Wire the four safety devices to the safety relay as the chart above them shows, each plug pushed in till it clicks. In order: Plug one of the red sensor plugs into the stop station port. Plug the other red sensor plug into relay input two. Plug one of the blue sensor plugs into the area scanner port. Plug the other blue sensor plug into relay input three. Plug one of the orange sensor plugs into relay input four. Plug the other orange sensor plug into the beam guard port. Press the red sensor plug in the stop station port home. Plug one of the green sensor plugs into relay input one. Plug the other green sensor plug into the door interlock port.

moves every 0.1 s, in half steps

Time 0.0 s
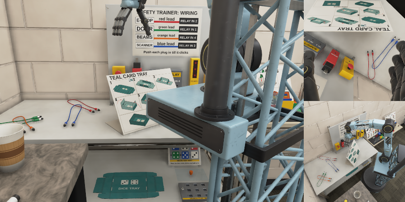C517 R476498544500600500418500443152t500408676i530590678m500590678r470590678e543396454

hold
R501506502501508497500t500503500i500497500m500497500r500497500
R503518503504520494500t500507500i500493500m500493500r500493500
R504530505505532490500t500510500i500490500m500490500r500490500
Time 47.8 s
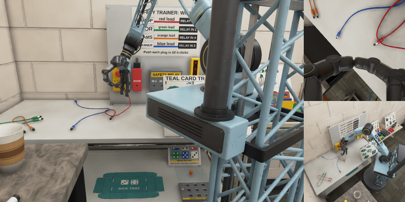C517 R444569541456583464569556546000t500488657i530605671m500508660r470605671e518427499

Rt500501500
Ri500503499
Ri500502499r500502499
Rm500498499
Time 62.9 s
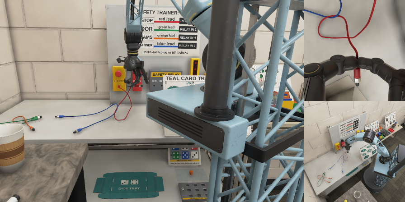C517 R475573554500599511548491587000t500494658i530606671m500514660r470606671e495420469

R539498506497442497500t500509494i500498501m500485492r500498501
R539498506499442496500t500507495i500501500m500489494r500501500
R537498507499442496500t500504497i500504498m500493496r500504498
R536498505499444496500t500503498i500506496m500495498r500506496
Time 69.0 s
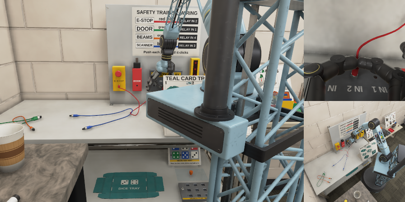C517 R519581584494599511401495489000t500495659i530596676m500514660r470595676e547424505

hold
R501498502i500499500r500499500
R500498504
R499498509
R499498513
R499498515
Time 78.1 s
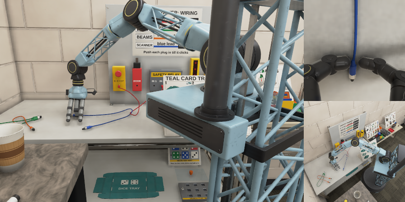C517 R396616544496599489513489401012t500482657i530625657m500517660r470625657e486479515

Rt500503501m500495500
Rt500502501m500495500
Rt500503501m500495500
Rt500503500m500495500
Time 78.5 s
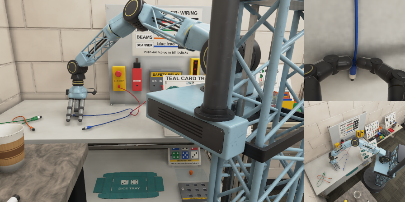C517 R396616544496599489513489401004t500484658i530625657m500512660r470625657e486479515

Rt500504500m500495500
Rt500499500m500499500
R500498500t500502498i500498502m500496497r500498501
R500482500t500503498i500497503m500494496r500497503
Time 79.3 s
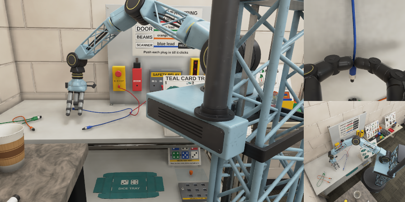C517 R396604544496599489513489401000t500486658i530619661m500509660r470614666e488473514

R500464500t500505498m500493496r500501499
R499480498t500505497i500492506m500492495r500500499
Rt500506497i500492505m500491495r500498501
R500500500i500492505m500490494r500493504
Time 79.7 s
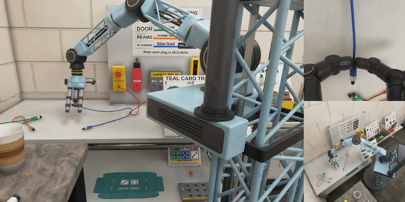C517 R396601544496599489513489401000t500486658i530611668m500509660r470613666e489470513

Rt500507497i500492505r500492505
R504496500500502500500i500492505m500489493r500492505
R522482502500504500500i500492504r500492505
R545464504500508500500i500494503r500492505
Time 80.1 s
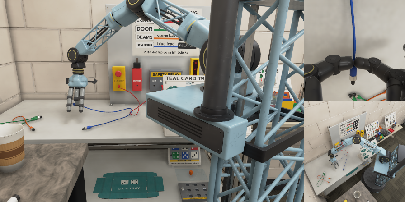C517 R399599544496599489511489401000t500487658i530600674m500509660r470603672e491468513

R565446507500512500500t500507496i500495502m500487492r500492504
R576436507500514500500i500496502
R582434507500514500500
R586438507500516500500t500509495m500485491r500497501
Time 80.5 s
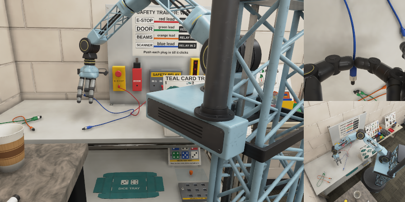C517 R413587546495599490502490400000t500487658i530596676m500509660r470597675e504451512

R593448507499516498500t500510494m500483489
R597458507499516498500i500501500m500482489r500499500
R601470510497516499500t500511494i500502499m500482488r500502499
R605480511497516499500t500511493i500503498m500481487r500504498
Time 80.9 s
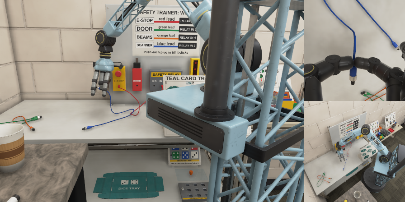C517 R434577548493599491489490401000t500487658i530596676m500509660r470595676e519437509

R607492510499516498500t500512493
R606498508499514498500m500480486r500502499e554462483
R604500509500514500500t500510494i500499501m500482488r500498501
R605502511500516500500t500509495i500497502m500484490r500496502
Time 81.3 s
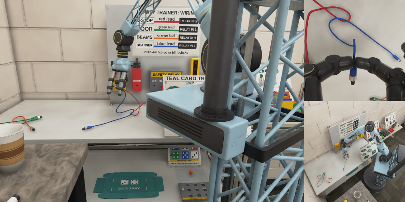C517 R457576550492599492478491403000t500487658i530598674m500509660r470598674e532428505

R607502510499516498500t500506496i500496502m500488492
R606502508499514498500
R604502509499514498500
R606502508499514498500
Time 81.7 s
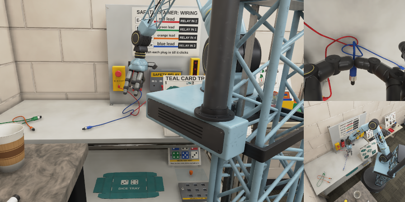C517 R483577552492599493466491407000t500487658i530594677m500509660r470595676e544422503

R607502510500514500500
R604502509500516500500
R604502509499516498500
R604502509499516498500
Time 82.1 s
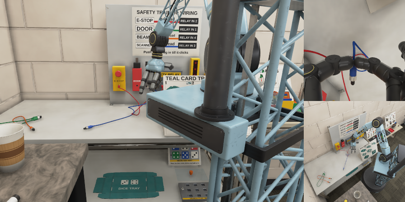C517 R503577554491599494456491411000t500487658i530594677m500509660r470594676e556419500

R606502508499514498500
R607502510502514499500
R604502509502516499500
R604502509499516498500
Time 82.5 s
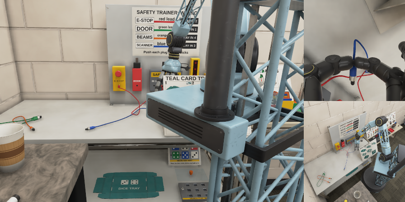C517 R529578556491600496445492417000t500487658i530594677m500509660r470594676e568416496

R606502508499514498500
R605502511500514500500
R604502509500516500500
R604502509501516497500
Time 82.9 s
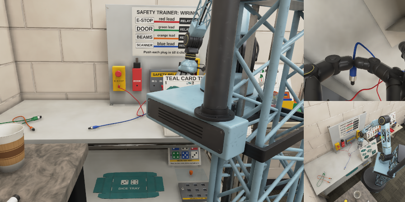C517 R550578558490599497437491423000t500487658i530594677m500509660r470594676e580416494

R604502509501516497500
R603502511499516498500
R597504518500520500500
R590508523502526499500
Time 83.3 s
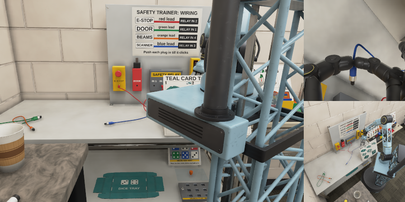C517 R574579562490600499426492434000t500487658i530594677m500509660r470594676e590417492

R583510530501532497500e519512510
R574510536501538497500t500508495m500487492e511514517
R562512544501542497500t500509495i500501500m500485491e506518521
R555514547501544497500t500511494m500483489e499522526
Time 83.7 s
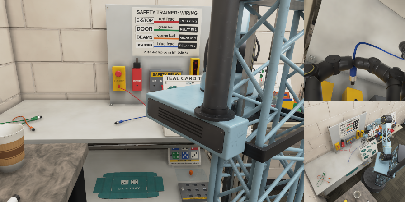C517 R589581569491600501411493455000t500487658i530594677m500509660r470594676e594421495

R545514549503546497500t500512492m500480487e494522528
R540514549503546497500t500514491m500478485e491522531
R535512540501540497500t500515490m500476483e491520527
R524508529501528497500e493516520
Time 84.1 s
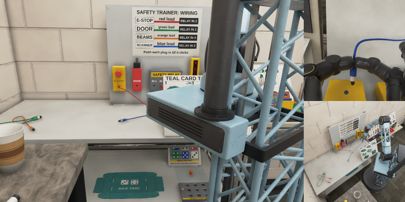C517 R599585580494600504401494489000t500487658i530595676m500509660r470594676e593426502

R513504516502514499500e493508509
R502500506502504499500e495502504
Rt500514491i500499500m500478485e498498501
Rt500511494i500498501m500483489r500497501
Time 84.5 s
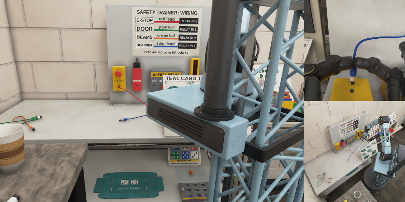C517 R599585581495600505400495493000t500487658i530594677m500509660r470594676e592427503

Rt500507496i500497501m500488493
Rr500498501
Ri500500499r500501500
hold
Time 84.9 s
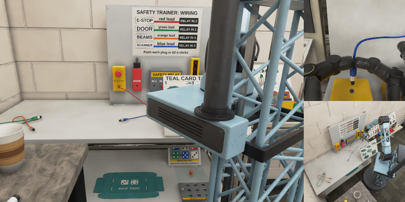C517 R599585581495600505400495493000t500487658i530592677m500509661r470593677e592427503

hold
R501498508
R500498517
R499500520
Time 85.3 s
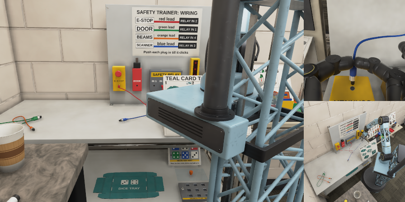C517 R599585583495600505400495493000t500487658i530593676m500509661r470594677e592427504

R498500518500498500500
R499498515
R501500513
R500500511
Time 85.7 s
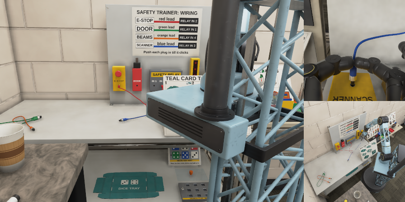C517 R599585586495600505400495492000t500487658i530593676m500509661r470594677e592429506

R501500508
R500498506t500508495i500501500m500486492r500501499
R500498506t500510494m500484490
R498494505501500502500t500511493m500482488
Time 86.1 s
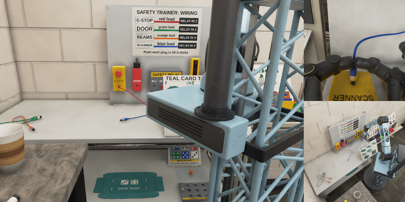C517 R599585587494600507400495492000t500487658i530594676m500509661r470594676e592429506

R500490504t500513492m500480486
R499484503503498501500t500514491m500477485
R497482503506496500500t500516490m500475483
R496480501506496500500m500475482
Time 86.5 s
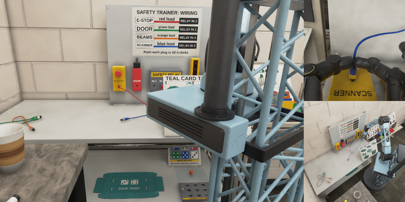C517 R599583587494599509401495490000t500487659i530594676m500508661r470595676e593428504

R497482503504498500500
R497488508t500517488m500475481
R499492513
R498494516
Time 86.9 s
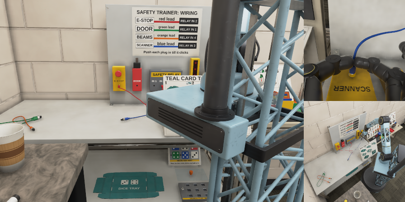C517 R599581588494599509401495490000t500487659i530594676m500508661r470595676e593427503

R498494518
R498492518504500500500
R497492520
R498492522
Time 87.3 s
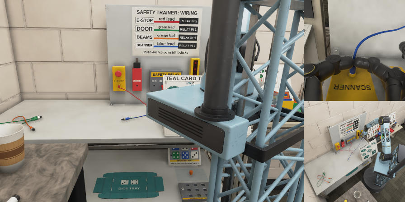C517 R599581589493599511401494490000t500487659i530594676m500509661r470595676e593427503

hold
hold
R499492515
R498494507
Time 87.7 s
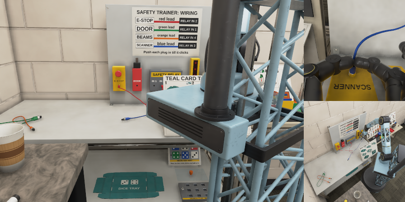C517 R599581589493599512401494490000t500487659i530594676m500509661r470595676e594427503

R498496501
R499496498
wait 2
R499496503
R498496507
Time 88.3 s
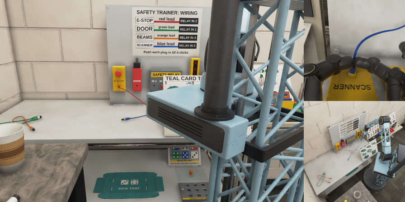C517 R599581589493599512401494490000t500487659i530594676m500509661r470595676e594427502

R498496511
R499496515
R499496515
R498496518
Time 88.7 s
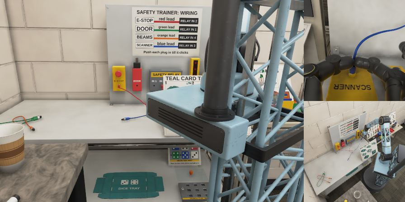C517 R599582589493599512401494490000t500487659i530594676m500509661r470595676e594427503

hold
R499494515
R499498509
R500500500
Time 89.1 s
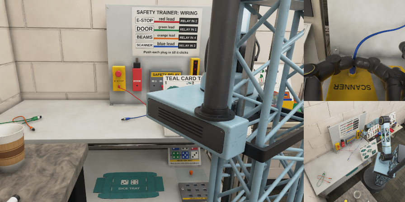C517 R599582589493599512401494490000t500487659i530594676m500509661r470595676e594427503

R499500498
hold
hold
Rt500515489i500503499m500477483r500503499
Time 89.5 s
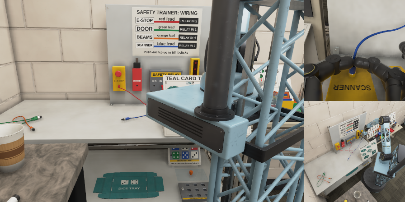C517 R599582589493599512401494490000t500487659i530594676m500509661r470595676e594427503

Rt500507494i500514493m500489491r500514493
Rt500497497i500519489m500504497r500518490
Rt500493499i500521487m500509499r500522486
Rt500492499i500518487m500511499r500519487
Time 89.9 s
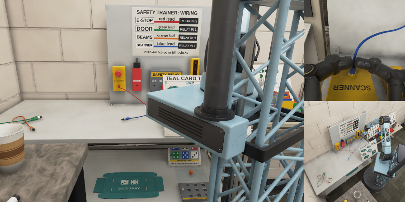C517 R599582589493599512401494490003t500485657i530612667m500511659r470611667e594427502

Ri500512491r500513490
Rt500497500i500507494m500503500
hold
R499488492
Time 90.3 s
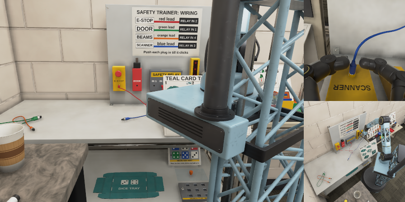C517 R599582589493599512401494490017t500479658i530623658m500519660r470624658e594427502

R498470479497498499500t500501500
R484458463497492499500
R458460452498482501500
R433472449498474501500
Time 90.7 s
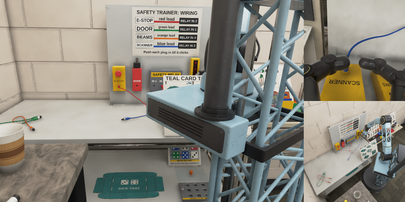C517 R596575583493599511401495485015t500480658i530624657m500518660r470624657e592420495

R417482446496468500500
R408490450496464500500t500496500m500503500
R403494454496462501500
R402496459496460501500e469486491
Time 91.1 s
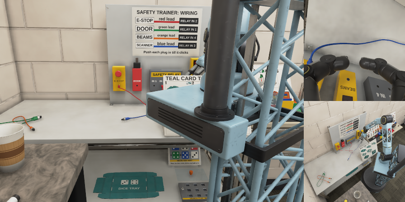C517 R575571571490599507409494458019t500478658i530624657m500520660r470624657e586414490

R401496466496460501500e466492496
R395500472496460501500e469496503
R396502476498462501500e471500509
R395504479497462499500
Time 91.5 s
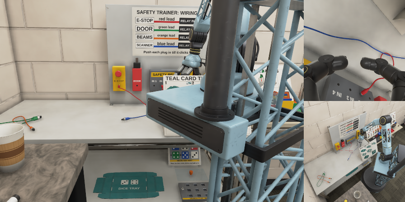C517 R553571564489599502426493433022t500476658i530624657m500521660r470624657e579413490

R394504481497460499500
R392504482498460501500
R394504481498460501500
R394504481498460501500
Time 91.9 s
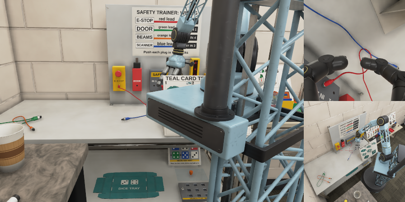C517 R529572560490599497450493414022t500476658i530624657m500521660r470624657e571415494

R394504481498460501500
R395504483497462499500
R395504483497462499500
R394504481498460501500
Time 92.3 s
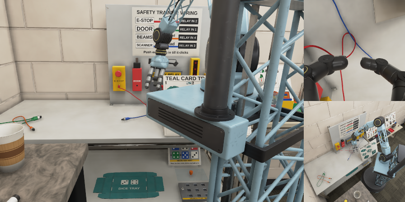C517 R506573556492599493477491403022t500476658i530624657m500521660r470624657e561418500

R393504479500460500500
R398512475499460498500
R400522470499460498500
R409536460500458500500
